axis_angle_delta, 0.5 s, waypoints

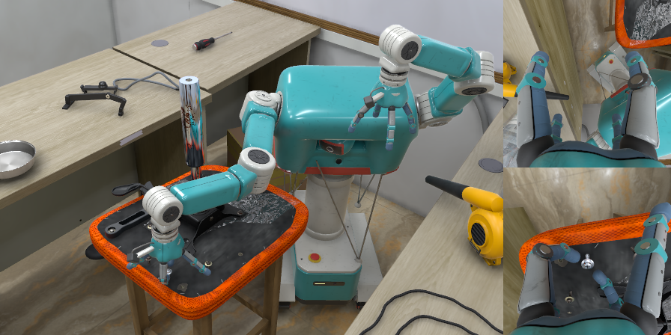R 627 -498 654, -1 -1 -100, -100 9 1, 30, tips 0 -22 111, 95 0 110, 0 21 111, -95 0 110. L 448 10 962, 0 0 -100, 0 -100 0, 126, tips 0 73 123, 73 0 123, 0 -73 123, -73 0 123. Camera 1491 -333 1604, -81 3 -59, 1 100 3

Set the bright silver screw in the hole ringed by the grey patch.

right position: 0.0 0.0 0.0; gripper: 1.6; thumb: 0.0 0.7 0.0; index: 0.2 0.0 -0.1; middle: 0.0 -0.8 0.0; ring: -0.2 0.0 -0.1
left position: 0.0 0.0 0.0; rotation: -0.43 -0.71 0.55 0.1
